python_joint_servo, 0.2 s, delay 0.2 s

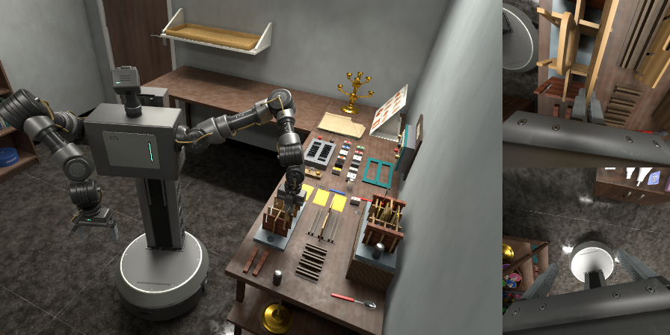R joints 133 -4 -134 110 -34 27 -159, 455 -35 161, 0 0 -100, 0 -100 0, 110. L joints 22 120 -47 110 -59 18 -104, 239 664 139, 0 0 -100, 38 93 0, 5. Torso joints 653. Base. Camera 1221 489 1063, -81 0 -58, -4 100 6
right.servo_j([2.315, -0.076, -2.334, 1.917, -0.589, 0.467, -2.780])
right.gripper.move(0.110)
left.servo_j([0.377, 2.093, -0.827, 1.923, -1.033, 0.320, -1.822])
left.gripper.move(0.005)
torso.move(0.653)
base.move(0.000, 0.000, 0.000)

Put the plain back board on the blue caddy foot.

left.servo_j([0.376, 2.075, -0.845, 1.922, -1.020, 0.299, -1.822])
left.gripper.move(0.000)
